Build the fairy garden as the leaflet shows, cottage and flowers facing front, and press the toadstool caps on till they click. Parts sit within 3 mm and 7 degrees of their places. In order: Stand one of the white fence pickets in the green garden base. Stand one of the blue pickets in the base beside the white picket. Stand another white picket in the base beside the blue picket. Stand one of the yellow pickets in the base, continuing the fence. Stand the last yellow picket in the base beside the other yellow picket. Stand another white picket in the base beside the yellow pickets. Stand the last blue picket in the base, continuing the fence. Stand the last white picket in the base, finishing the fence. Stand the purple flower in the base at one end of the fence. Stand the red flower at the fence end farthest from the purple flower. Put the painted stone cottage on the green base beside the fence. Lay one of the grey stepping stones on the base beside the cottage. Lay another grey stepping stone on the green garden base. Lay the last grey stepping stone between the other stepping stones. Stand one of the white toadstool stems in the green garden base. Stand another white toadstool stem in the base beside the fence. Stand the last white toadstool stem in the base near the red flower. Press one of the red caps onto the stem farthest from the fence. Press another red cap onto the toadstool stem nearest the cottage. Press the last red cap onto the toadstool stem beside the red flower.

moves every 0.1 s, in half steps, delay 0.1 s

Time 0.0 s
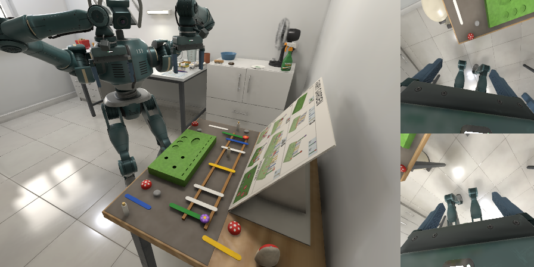C532 R418554428500600500416500446110e345512419 L486547450500600500416499446110e504505523

hold
B501499501
B504496504
B508492509
B513487513
B517483517
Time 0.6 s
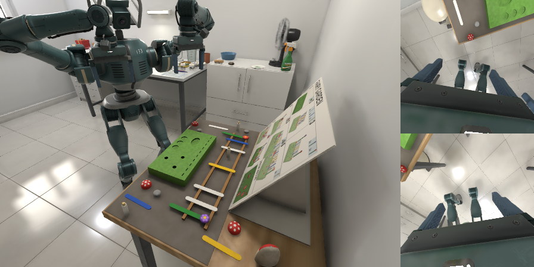C532 R419554426500600500416499445110e346512417 L487547449500600500416499445110e504505522

B521480521
B524477525
B527474529
B530471531
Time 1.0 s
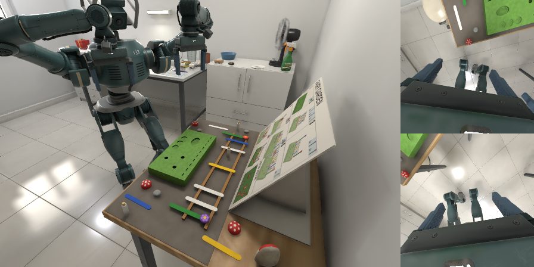C532 R423554416500600500420499440110e351512402 L489547444500600499420499440110e502505517

B533468534
B535467535
B536466537
B538465539
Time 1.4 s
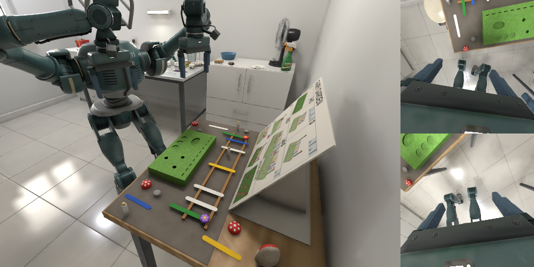C532 R431554400500600500426500432110e360512379 L494547434500600500426499432110e499505509

B538464540
B539463540
B539463539
B538464538
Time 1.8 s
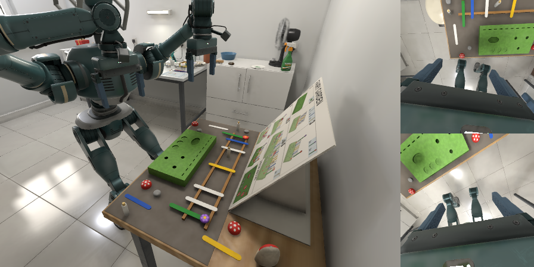C532 R442554383500600500435499424110e375512354 L501547425500600499435499424110e497505499

B536466537
B534467536
B533469534
B530471531
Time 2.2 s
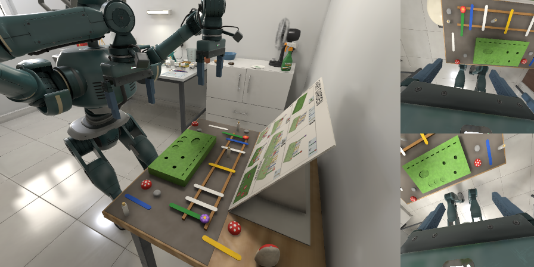C532 R455554368500600500444499417110e391512331 L508547416500600499444499417110e496505490

B527474528
B524477525
B521481521
B517484517
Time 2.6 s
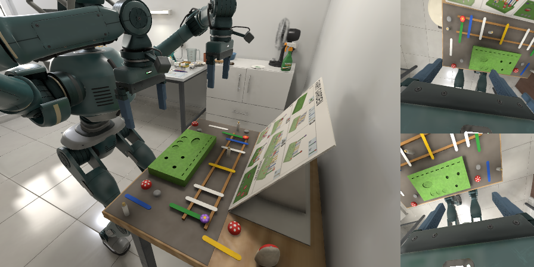C532 R465554358500600500452500413110e405512316 L515547410500600500452499412110e496505482

B512487514
B508491509
B504496504
hold
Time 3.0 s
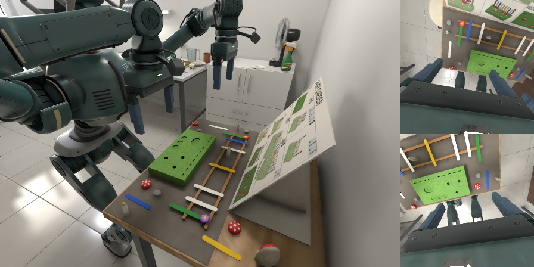C532 R471554353500600500455500411110e413512308 L518547407500600500455499410110e496505479

hold
hold
hold
hold
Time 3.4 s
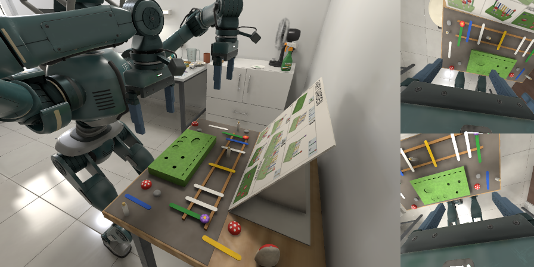C532 R471554353500600500455500411110e413512308 L518547407500600499456499410110e496505479

hold
R500504500 L500504500
R500516500e500516500 L500516500e500516500
R500524500e500526500 L500524500e500526500
R500520500e500522500 L500520500e498522499
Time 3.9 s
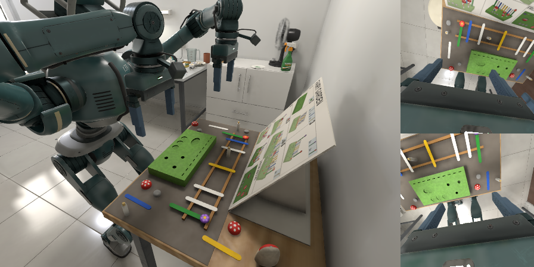C532 R471557353500600500455499411110e413513308 L518549407500600499456499410110e497506479

hold
hold
hold
hold
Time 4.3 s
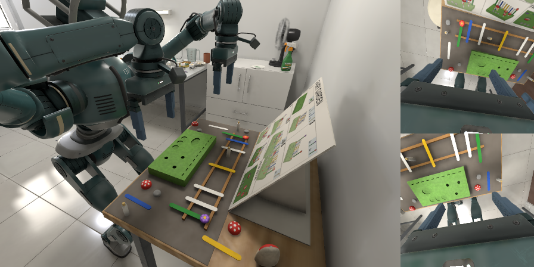C532 R471558353500600500455500411110e413516308 L518551407500600499456499410110e496509479

R510508497502500501460 L499510512497502500460
R520520492502500504460 L498522528493502500460
R538536485503500507460 L497540552487504501460
R552548478504500508460 L493554571482508502460
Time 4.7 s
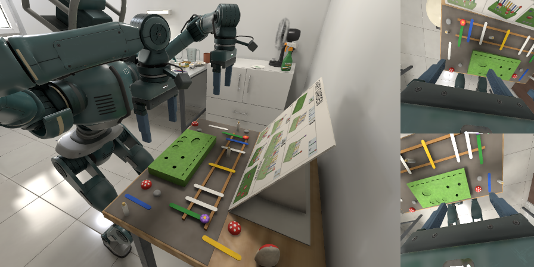C532 R474561352498600501456500410094e415517308 L518554411500600496454496411093e497510483

R563558476506498512460 L492562580480510501460
R569564473506498512460 L492562580480508501460
R574570469506500512460e562536527 L490560579480508501460e471566610
R576570468506500512460 L491556572482508502463e463560594
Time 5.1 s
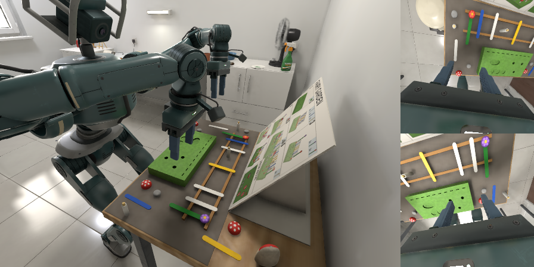C532 R488574346489599505456500410058e425525311 L516567429499598481449483416057e495523508

R575568470506500512500 L493540554487506501500e470552567
R571566472506500512500 L497524532493504500500e481534538
R559560476506500509500 L500512514
R544552482504498505500
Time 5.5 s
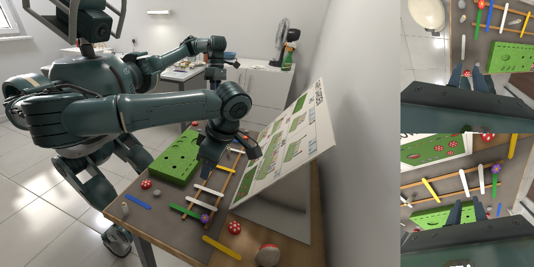C532 R504589340479597510456500410023e440534320 L514575439498596472445475420024e488534523

R528536488500498503500 L500500500
R513522495
R504508498500500500500
hold
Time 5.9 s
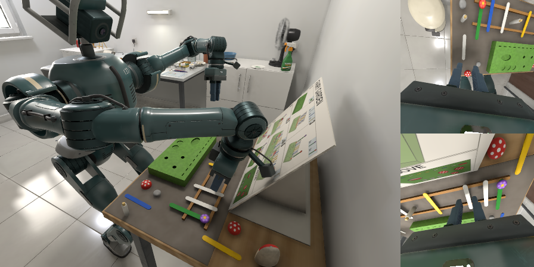C532 R509596338476596511457500410023e447541328 L514575439498596472445476420024e488534523

hold
R502500501
hold
R500500500
R500502500
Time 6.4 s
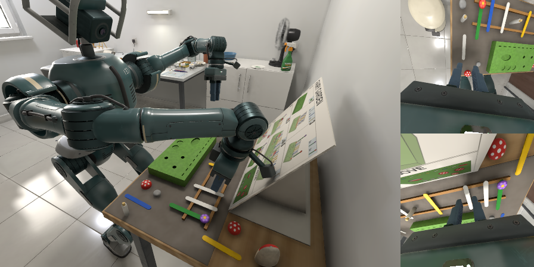C532 R509596338476596512457500410023e447541328 L514575439498596472445476420024e488534523

R501510498
R500522497
R500532497500502500500
R498536499
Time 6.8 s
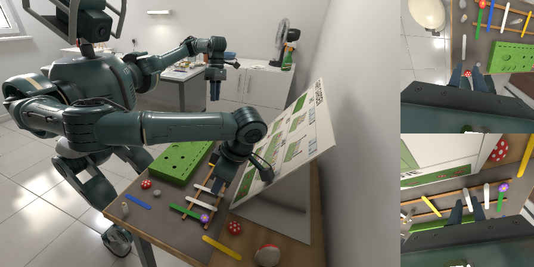C532 R509599338476596511457500410023e447542328 L514575439498596472445476420024e488534523

R500530500
R500518500
R500508500
hold
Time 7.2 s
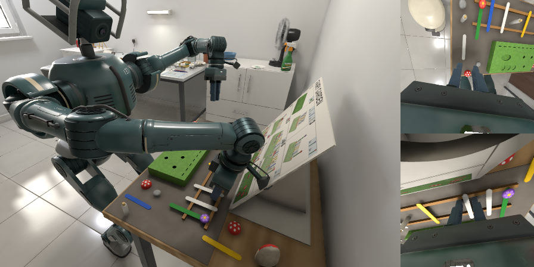C532 R509604338476596512456500410023e447545327 L514575439498596472445476420024e488534523

hold
R500500500498500499477
hold
R501500498500500500500
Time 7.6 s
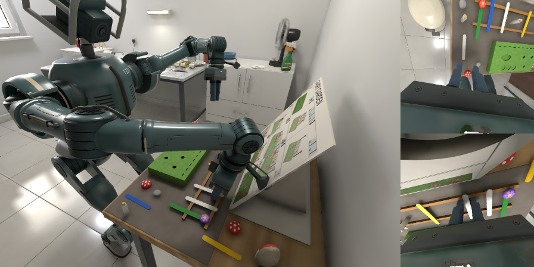C532 R509604338477597511456500410014e447545327 L514575439498596472445476420024e488534523

hold
hold
hold
R500490500
R502478501
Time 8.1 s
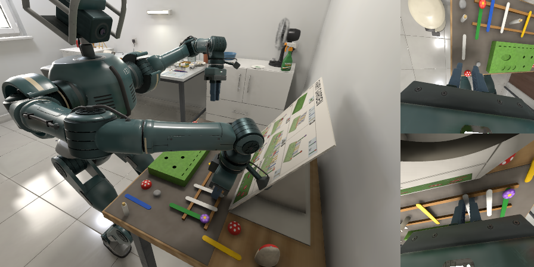C532 R509604338477597511456500410011e447545327 L514575439498596472445476420024e488534523

R501460508498500496500
R501448516494500488500
R503446534487500474500
R504452550481500462500
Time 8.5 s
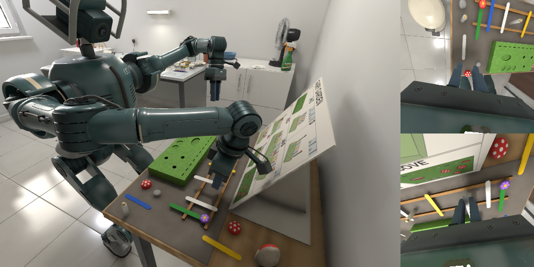C532 R509595340483598508456500410011e445540325 L514575439498596472445476420024e488534523

R505454565475500453500
R506452581471500440500e461430489
R505456589468498435500
R503462593465498431500
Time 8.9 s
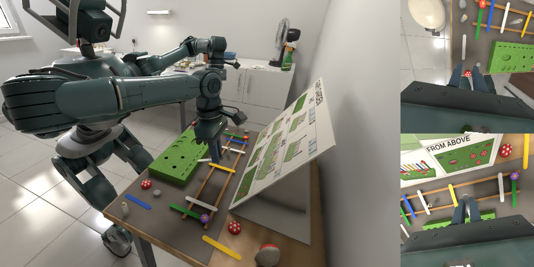C532 R510585356523596488456500410011e437527320 L514575439498596472445476420024e488534523

R504472594465500431500
R503482593466500434500
R501488592466500434500
R499490595464500430500
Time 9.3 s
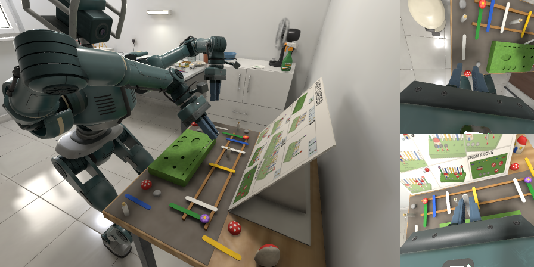C532 R511579376566567467456498410011e438515331 L514575439498596472445476420024e488534523

R495494587471500438500
R489502568481500454500
R485508541489500475500
R486510520
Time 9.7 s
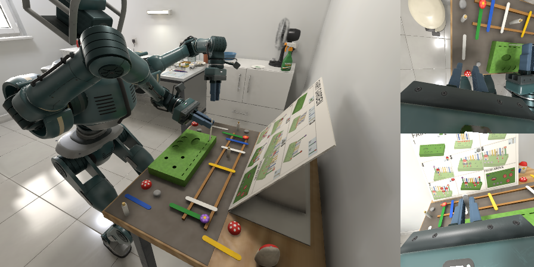C532 R509578393586528458456499410011e449515357 L514575439498596472445476420024e488534523

R491508506500500497500
hold
hold
hold
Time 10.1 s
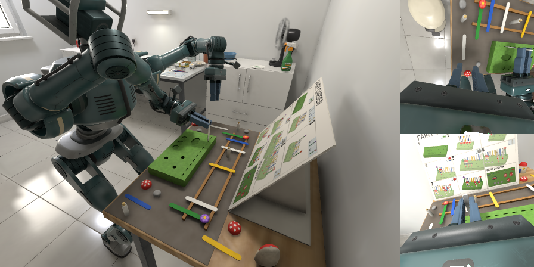C532 R507580394587526458456500410011e450516361 L514575439498596472445476420024e488534523

R500500500
R500502503
Re504508498
R500502500
R501504498
R500508500
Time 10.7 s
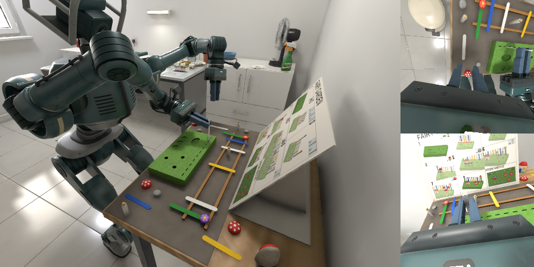C532 R507580394587526458456500410011e451517361 L514575439498596472445476420024e488534523

R500510500
R500510500
R500510500
R500510500
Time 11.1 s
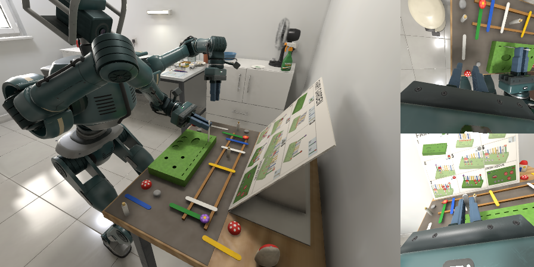C532 R507582394587526458456500410011e451519361 L514575439498596472445476420024e488534523

R500512500
R500512500
R500510500
R500506500
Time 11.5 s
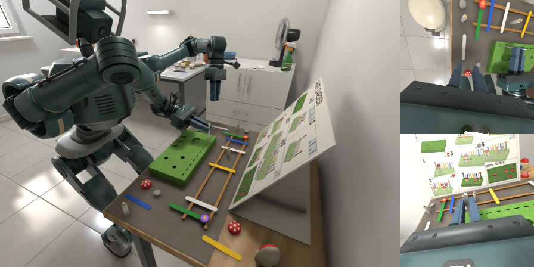C532 R507584394587526458456500410011e452520362 L514575439498596472445476420024e488534523

R500504500500500500510
R500502500500500500505
hold
hold
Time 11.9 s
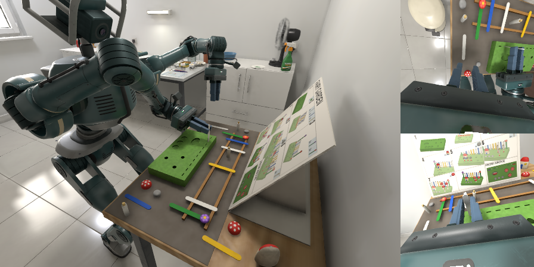C532 R507585394587526458456500410016e452521362 L514575439498596472445476420024e488534523

hold
hold
hold
R497498500
